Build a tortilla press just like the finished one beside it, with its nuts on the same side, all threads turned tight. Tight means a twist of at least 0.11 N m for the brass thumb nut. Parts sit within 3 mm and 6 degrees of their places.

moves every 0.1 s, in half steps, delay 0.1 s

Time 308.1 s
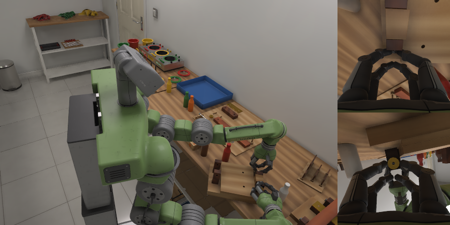C536 R611722413519534592402498520025t518481647i518521646m482512645r482489645e522712366 L617725443499600500402499519006t518512645i518490644m482496646r482505645e542678453

Rt500512495i500481493m500481492r500519492
R498498501502500508500t500513495i500481493m500482492r500518492
R506500499512500547500
R515502498519500582500
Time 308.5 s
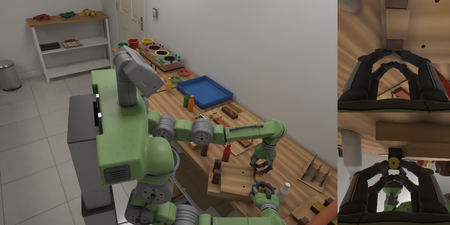C536 R611722413520534592402501521020t519483646i518519646m482506644r482495644e524711365 L617725443499600500402499519006t518512645i518490644m482496646r482505645e543678453

R518504499521498602500
R515506498520498600500t500509497i500486496m500490496r500510496
R508504498513500569500t500503499i500495499m500496499r500504499
R500500500t500499500i500501500m500501500r500499500
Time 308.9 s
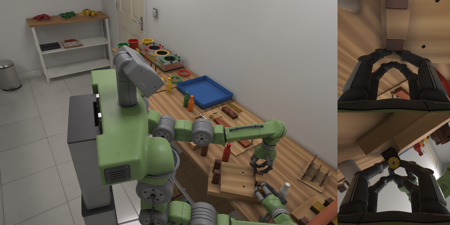C536 R614723412497525597425436515020t519483646i518519646m482506644r482495644e540702363 L617725443499600500402499519006t518512645i518490644m482496646r482505645e542679453

R490494503492500467500t500499500
R481490504482500420500t500498499i500502499m500502499r500498499
R477490504478502397500t500498500i500502500m500502500r500498500
R477492504480502400500i500498501m500508503r500492503e419540513
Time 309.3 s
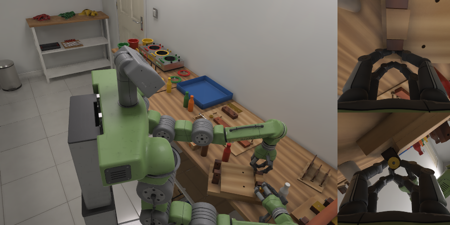C536 R613723413507532595409463519025t519480646i518521646m482508644r482493644e529708364 L617725443499600500402499519006t518512645i518490644m482496646r482505645e542679453

R484494505486500429500t500498501m500507503
R492498502492500463500i500496501r500494502
Rt499500500i500499500m500501500r500498500
R500500500501500506500t500506498i500492497m500491497r500509497
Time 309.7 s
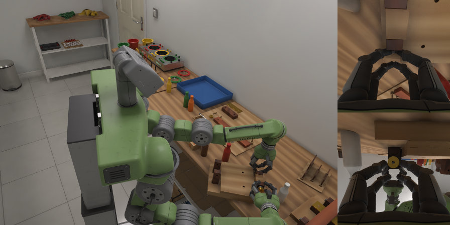C536 R611722413522534591402508521026t519478647i518520647m482515647r482485647e521712366 L617725443499600500402499519006t518512645i518490644m482496646r482505645e543678453

R507500500511498545500t500511496i500484493m500484493r500517493
R513502499518498585500t500513495i500480491m500481491r500520491
R517504497521500602500i500482493m500487494r500514494
R517506497519500598500t500509497i500486495m500491496r500509496
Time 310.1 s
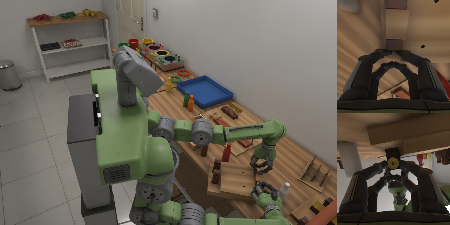C536 R613723413507532595408466519020t518481645i518517646m482506643r482495643e533705364 L617725443499600500402499519006t518512645i518490644m482496646r482505645e542678453

R508504498513500569500t500503500i500495499m500497499r500503499
R500500500505500527500t500499500i500501500m500501500r500499500
R489494502492500467500t500498500i500501500m500501500r500498500
R483488503482500420500t500498500i500502500m500502500r500498500
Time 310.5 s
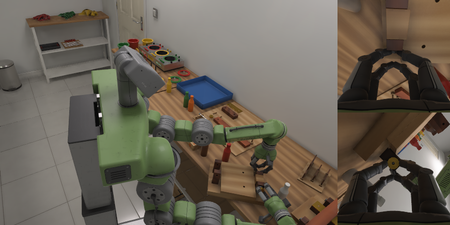C536 R614723412497525597427433515023t518480646i518519646m482507644r482493644e538703363 L617725443499600500402499519006t518512645i518490644m482496646r482505645e542679453

R477490504479502398500t500497500m500502500r500497500
R478494506480500400500t500501501m500508503r500492503
R484496505486500429500t500503501m500507503
R492498502492500463500
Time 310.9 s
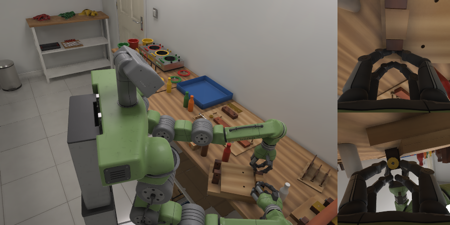C536 R611722413520534592402502520025t518479646i518520646m482513646r482487646e523712366 L617725443499600500402499519006t518512645i518490644m482496646r482505645e542678453

Rt500505500
R498498501501500506500t500503499i500495499m500495499r500505499 Lt500461472i500551448
R504500500511500545500t500507497i500487496m500487495r500513495
R513502499520500584500t500512494i500479492m500481491r500519491
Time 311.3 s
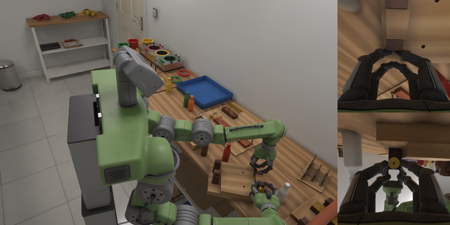C536 R611722413520534592402501521023t518482647i518520646m482513646r482487646e524711365 L617725443499600500402499519006t518512645i518490644m482496646r482505645e543679453

R518504499522500603500r500516492
R517506497520498600500t501514495i500480493m500488495
R508506498512498567500r500512495e558460491 Le503500501
R500502500506500534500
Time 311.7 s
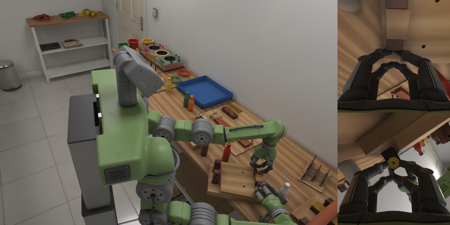C536 R614723412497525597425436515020t518483646i518518646m482506643r482494643e540702363 L617725443499600500402499519006t518512645i518490644m482496646r482505645e543679453

Rt500511496i500483493m500491496r500509496
R497498502t500507498i500489496m500497499r500504499
Rt500505498i500492497m500499499r500502499
hold
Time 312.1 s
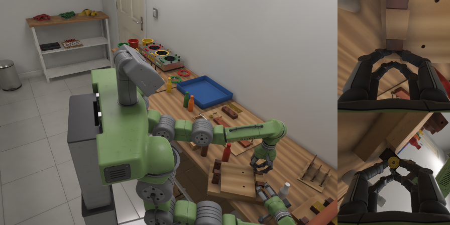C536 R614723412495524597431429514021t518482646i518518646m482506644r482494644e541701363 L617725443499600500402499519006t518512645i518490644m482496646r482505645e542679453

Rt500505498i500494498m500498499r500502499
Rt500502500i500498500m500499500r500501500
R496498500496500493500t500499500i500500501m500499500r500499500
R489494502489500458500t500499500i500501500m500501500r500499500
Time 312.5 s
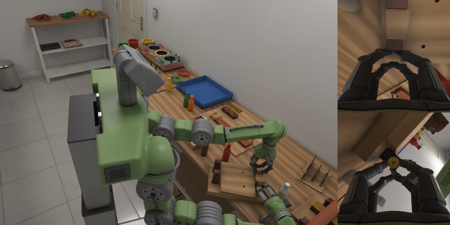C536 R614723412496525597429431515023t518481647i518520647m482507644r482493644e540701363 L617725443499600500402499519006t518512645i518490644m482496646r482505645e543679453

R481490504483500417500t500498500i500501499m500502500r500498500
R478490506479500398500t500497500i500501499m500503500r500497500
R478492506478500401500t500503500i500496500m500507502r500492502
R483494503486500429500t500503499i500496499m500503501r500497501
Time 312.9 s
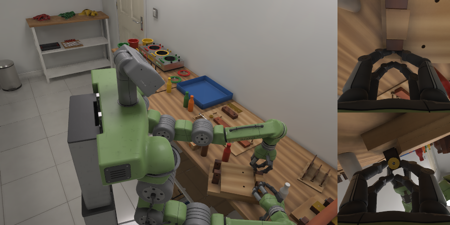C536 R612722413513534593404482520027t518479647i518521646m482509644r482491644e525710365 L617725443499600500402499519006t518512645i518490644m482496646r482505645e543679453

R491496501494500462500t500509497i500488496m500494498r500506498
Rt500513495i500482493m500483493r500518493
R501498502502500508500t500513495i500481493m500482493r500518493
R507500500511500545500 Lt500461471i500551449
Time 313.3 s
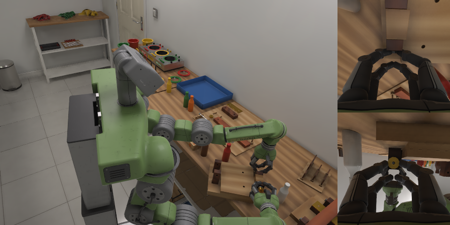C536 R611722413522534591402507521020t518482646i518518646m482506643r482494643e522712366 L617725443499600500402499519006t518512645i518490644m482496646r482505645e543679453

R513502499517500583500
R517504497521500602500t500513495i500482493
R515506498520500600500t500510497i500486495m500491496r500510496
R509504499513500569500t500503499i500495499m500497499r500503499
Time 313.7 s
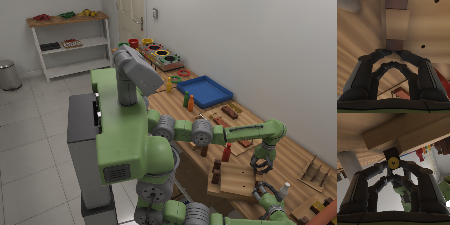C536 R614723413502529596416449518020t518482646i518518646m482506644r482494644e537703363 L617725443499600500402499519006t518512645i518490644m482496646r482505645e543679453

R500500500t500499500i500501500m500501500r500499500
R489494502493500469500t500499500i500501500m500501500
R481490504482500420500t500498500i500502500m500502500r500498500
R478490506478500397500t500498500i500502500m500502500r500498500
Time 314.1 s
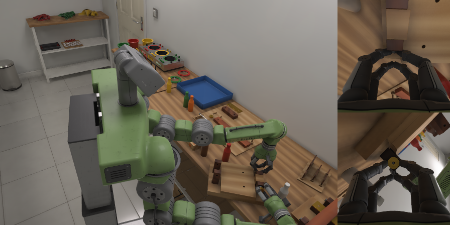C536 R614723412501529596418446517024t518480646i518520646m482507644r482493644e534705364 L617725443499600500402499519006t518512645i518490644m482496646r482505645e542679453

R477492504479500398500t500502499i500497499m500501501r500498501
R483496503486500429500t500508498i500489497m500497499r500503499
R492498502493500465500t500513496i500482494m500486495r500514495
Rt500514495i500481492m500484492r500516492
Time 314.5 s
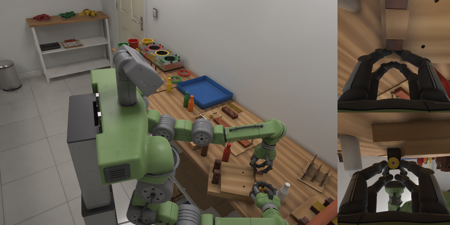C536 R611722413521535591402505521021t518481646i518518646m482507644r482493644e521713366 L617725443499600500402499519006t518512645i518490644m482496646r482505645e543679453

R500500500503500505500t500508497i500488496m500492497r500508497
R507500500511500545500t500506498i500489497m500494498r500506498
R513502499517500583500t500508498i500487496m500492497r500508497
R518506499521500602500t501507498i500490497m500494497r500506497
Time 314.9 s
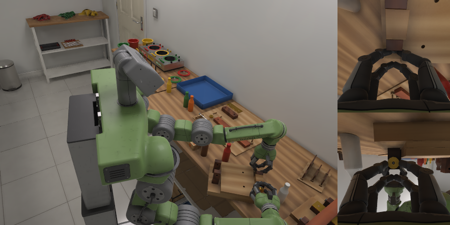C536 R612722413511533594405476520021t518481646i518518646m482506645r482494645e529709365 L617725443499600500402499519006t518512645i518490644m482496646r482505645e543679453

R515508498522500599500t500504499i500495498m500498499r500502499
R509504499513500569500t500501500i500498500m500499500r500501500
Rt500499500i500500499m500501500r500499500
R490494503492500467500t500498500i500501500m500501500r500499500
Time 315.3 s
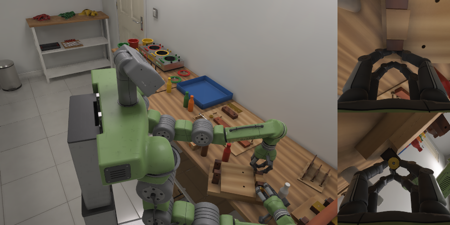C536 R615723412496525597429431515022t518481646i518519646m482507645r482493645e540702363 L617725443499600500402499519006t518512645i518490644m482496646r482505645e542679453

R481490504484500419500t500498500i500501500m500502500r500498500e441530510
R477490504479500398500t500497500i500502500m500502500r500498500e422538514
R477492504478500401500t500503500i500501500m500508501r500492501
R484494505486500429500t500505500
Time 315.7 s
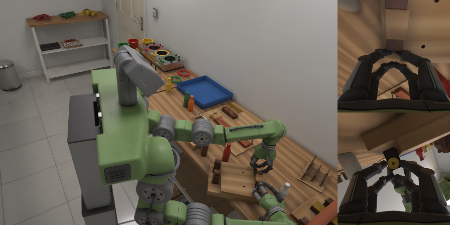C536 R611722413516535592403491521027t518479647i518521646m482510645r482490645e525710365 L617725443499600500402499519006t518512645i518490644m482496646r482505645e543679453

R492496502494500462500m500506501r500495501
Rt500503498i500494498m500493498r500507498
R498500501501500506500t501507497i500486496m500485495r500515495 Li500551450
R505500501509500546500t501505498i500489497m500488497r500512497
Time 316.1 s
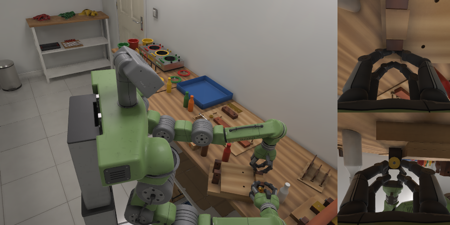C536 R611722413522534591402507521023t518482646i518521646m482512645r482489645e521712366 L617725443499600500402499519006t518512645i518490644m482496646r482505645e543679453

R513502499518500585500t500506498m500493498r500507498
R519506496521500602500t500507497m500494498
R517508497520500600500t500505498i500493498m500496498r500504498
R509506499513500569500t500501499i500497499m500499499r500501499
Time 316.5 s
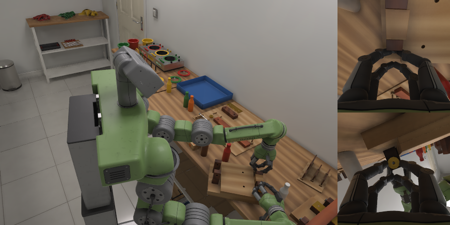C536 R614723412500528596421441517021t518482646i518519646m482506644r482494644e538703363 L617725443499600500402499519006t518512645i518490644m482496646r482505645e543679453

R498500501t500499501i500500499m500501500r500499500
R488494503493500469500t500498501i500501500m500502500r500499500
R481488504482500420500t501498500i500501500m500502500r500498500
R477490504478500397500t500497500i500502500m500503500r500497500
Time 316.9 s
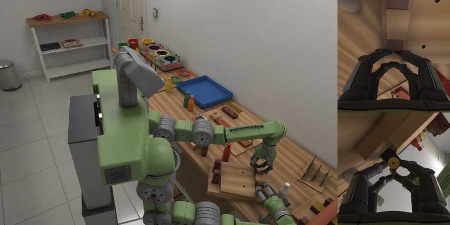C536 R614723413501529596418446517025t518480647i518521646m482508644r482493644e534706364 L617725443499600500402499519006t518512645i518490644m482496646r482505645e543679453

R477492504480500400500t500503500i500502501m500507502r500492502
R486496504486500429500t500503499i500497499m500503501r500497501e447528508
R492498502492500463500t500508498i500489497m500492498r500508498
Rt500512495i500482493m500483493r500518493
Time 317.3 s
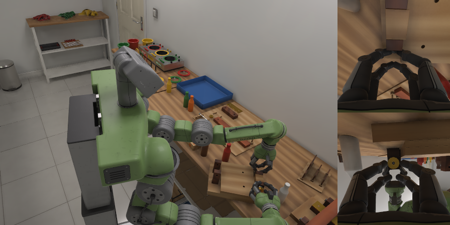C536 R611722413521535591402505521024t518481646i518521646m482512645r482488645e521712366 L617725443499600500402499519006t518512645i518490644m482496646r482505645e543679453

R498498501502500508500t500512495i500482493m500483492r500518492
R507498500511500545500t500513495i500482494m500487494
R515502498519500582500r500513494
R517506497521500602500
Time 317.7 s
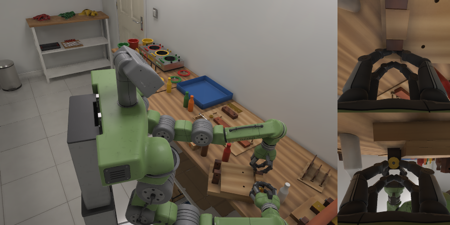C536 R612722413515534593403485521020t518483645i518519645m482506643r482495643e529708365 L617725443499600500402499519006t518512645i518490644m482496646r482505645e543679453

R515508498520500600500
R509504499513500569500
R503502501506500534500
R497498502502500511500t500509497i500484495m500490496r500510496
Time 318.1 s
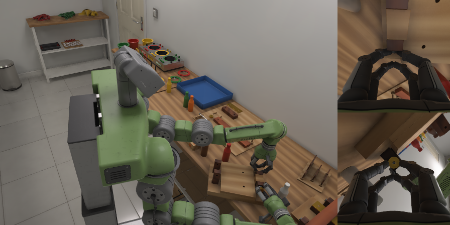C536 R615723412496525597429431515020t518483645i518519646m482506644r482495644e541702363 L617725443499600500402499519006t518512645i518490644m482496646r482505645e543679453

Rt500505499i500491497m500496499r500504499
Rt500504499i500493498m500497499r500502499
Ri500494498
Rt500504499i500495499m500498499r500502499
Rt500501500i500498500m500499500r500501500
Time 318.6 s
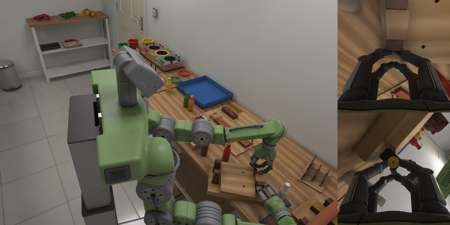C536 R614723412495524597431429515021t518482646i518519646m482507644r482494644e541702363 L617725443499600500402499519006t518512645i518490644m482496646r482505645e543679453

R495498503500500493500t500499500i500500499m500501500r500501500
R489494504492500456500t500499500i500501500m500501500r500499500
R481490504483500417500t500498500i500502500m500502500r500498500
R477490504479500398500t500497500i500502500m500503500r500497500 Lt500461470i500551451
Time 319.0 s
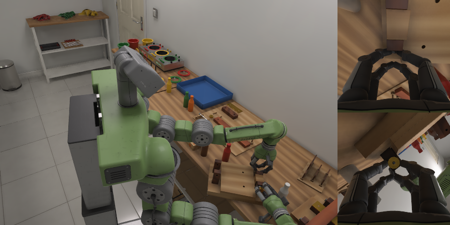C536 R613723413504530595413455518025t518480647i518521646m482508645r482493645e534706364 L617725443499600500402499519006t518512645i518490644m482496646r482505645e543679453

R477492504478500401500t500503500i500498500m500507502r500492502e422538514
R484494505486500429500t500505500i500496500
R492496502494500462500
Rt500501500i500499500m500500501r500501500
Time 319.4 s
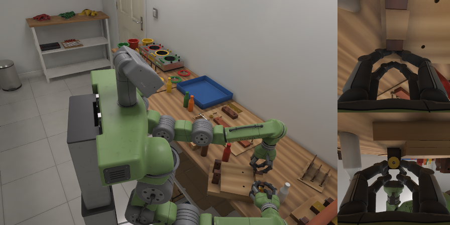C536 R610722413522534592402507520022t518482647i518520647m482514646r482486646e521712366 L617725443499600500402499519006t518512645i518490644m482496646r482505645e543679453

R500500500502500508500t500505498i500492497m500492497r500509497
R507500500509500546500t500510495i500484494m500484493r500516493
R513502499517500583500t500514494i500480492m500481491r500518492
R517504497521500602500m500487494
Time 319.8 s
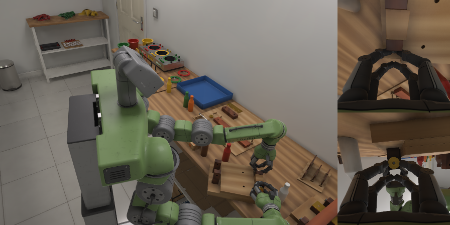C536 R612722413511533594405476520020t518483646i518519646m482506643r482494643e529708365 L617725443499600500402499519006t518512645i518490644m482496646r482505645e543679453

R515506498520500600500t500510496i500485495m500491496r500509496
R509504499513500569500t500503499i500495499m500497499r500503499
R500500500t500499500i500501500m500501500r500499500
R489494502493500469500t500498500i500501500m500502500r500498500
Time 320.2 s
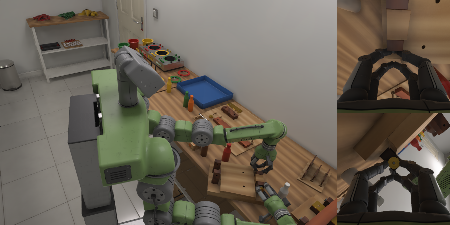C536 R614723412496525597429431515022t518482646i518520646m482507644r482494644e540702363 L617725443499600500402499519006t518512645i518490644m482496646r482505645e543679453

R481490504482500420500t500498500i500502500m500502500r500498500
R477490504478500397500t500498500i500502500m500503500r500497500
R477492504480500400500t501500500i500499500m500505503r500495503
R484494505486500429500t501506498i500491497m500499500r500501500e445530509
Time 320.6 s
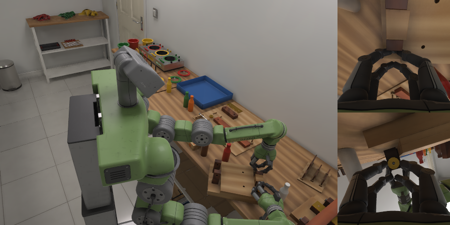C536 R611722413518534592402498520026t518480646i518521646m482511645r482489645e525710365 L617725443499600500402499519006t518512645i518490644m482496646r482505645e543679453

R492496502492500463500t501511496i500484494m500490496r500509496e473510505
Rt500514495i500481493m500483492r500517492
R500500500504500507500r500513494
R506502499511500545500m500488495
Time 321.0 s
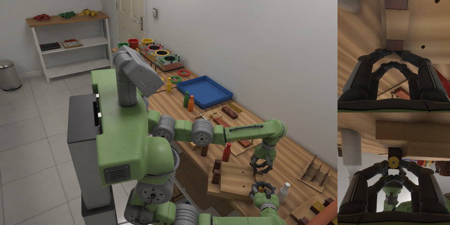C536 R611722413521534592402505520020t518482646i518518645m482506643r482495643e521711366 L617725443499600500402499519006t518512645i518490644m482496646r482505645e543679453

R513502499517500583500
R518506499521500602500
R515508498520500600500t500509497i500486495m500491496r500509496
R509506499513500569500t500503499i500495499m500497499r500503499
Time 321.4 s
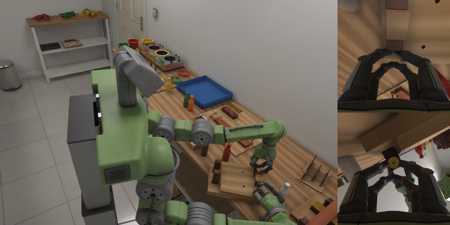C536 R614723413500527596421441516020t518482646i518518646m482506643r482494643e537703363 L617725443499600500402499519006t518512645i518490644m482496646r482505645e543679453

Rt500499500i500501500m500501500r500499500
R489494502493500469500t500499500m500501500
R481488504482500420500t500498500i500501500m500502500r500498500
R476490507479500398500t500497500i500501500m500502500r500498500
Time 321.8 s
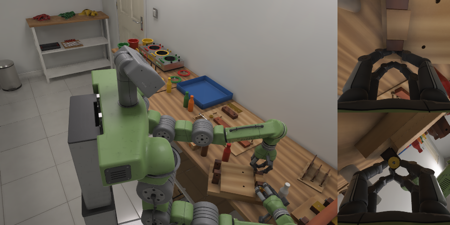C536 R613723413504530595413454518024t518481646i518521646m482507644r482492644e534705364 L617725443499600500402499519006t518512645i518490644m482496646r482505645e543679453

R478492506480500400500t500499500m500505502r500495502
R483496503486500429500t500505499i500493498m500499500r500501500
R492496502492500463500t500511497i500485495m500491496r500509497
R497498502t500514495i500481493m500483492r500516493 Li499551452
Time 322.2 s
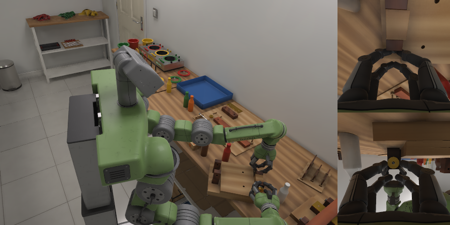C536 R611722413522534591402507520021t518482646i518518645m482506643r482494643e521712366 L617725443499600500402499519006t518512645i518490644m482496646r482505645e543679453

R500498500501500506500m500486494
R506500499511500545500r500512495
R513502499519500582500
R518506499521500602500
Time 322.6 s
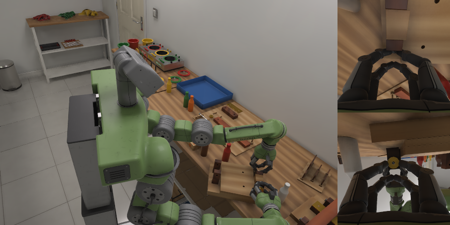C536 R612722413511532594405476520020t518482645i518518645m482505643r482494644e529708365 L617725443499600500402499519006t518512645i518489644m482496646r482505645e543679453

R515508498520500600500t500509497i500487496m500491496r500509496
R509504499513500569500t500503500i500495499m500497499r500503499
Rt500499500i500501500m500501500r500499500
R490494503492500467500t500498500r500499500
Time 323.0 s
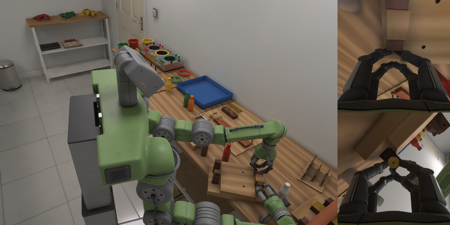C536 R614723412496525597429431515022t518482646i518519646m482506644r482493644e540702363 L617725443499600500402499519006t518512645i518490644m482496646r482505645e543679453

R481490504482500420500t500498500i500502500m500502500r500498500
R477490504479500398500t500497500i500502500m500502500r500498500
R477492504480500400500t501501501i500502501m500508503r500492503
R484496505486500429500t501502500i500496499m500503501r500498501
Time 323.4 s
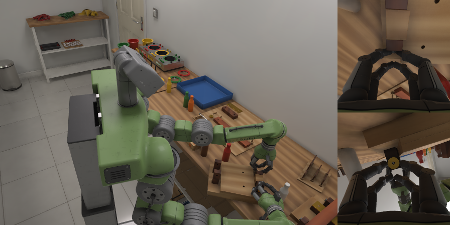C536 R611722413516534593403491520027t518479646i518522646m482509645r482490645e525711365 L617725443499600500402499519006t518512645i518489644m482496646r482505645e543679453

R490498503492500463500t501508497i500488496m500494497r500507497
R497498502t500512495i500481493m500481492r500519492
R500498500501500506500t500512495r500517492
R506498499511500545500i500483494r500513494
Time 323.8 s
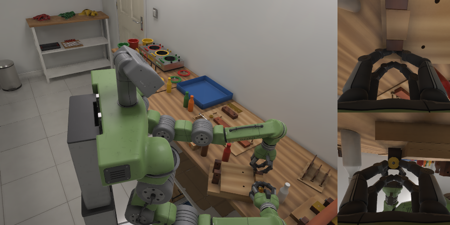C536 R611722413521534592402505520020t519482645i518518645m482505643r482494643e522713366 L617725443499600500402499519006t518512645i518490644m482496646r482505645e543679453

R515502498519500582500m500487494
R517504497521500602500t500512496
R515506498520500600500
R509504499513500569500
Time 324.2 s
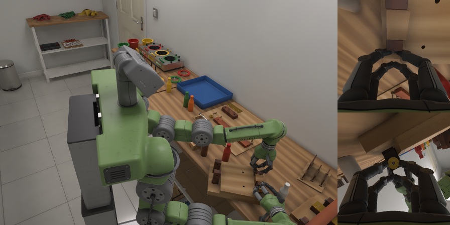C536 R614723413499527596421441516020t519482645i518518645m482505643r482494644e537704363 L617725443499600500402499519006t518512645i518489644m482496646r482505645e543679453

R502502499506500534500e530476496 Le503500501
hold
hold
hold
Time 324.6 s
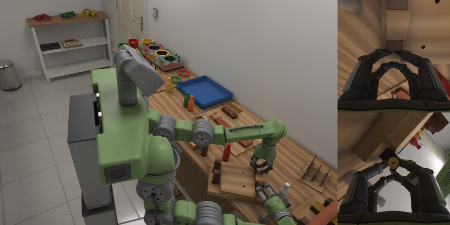C536 R614724412496524597431429514020t519482646i518518645m482505643r482494644e540701363 L617725443499600500402499519006t518512645i518489644m482496646r482505645e543679453

R497496502500500500500
hold
Rt500509497i500487496m500490496r500510496
R498498501t500503499i500495499m500497499r500504499
R498496501498500492500t500499500i500501500m500501500r500499500
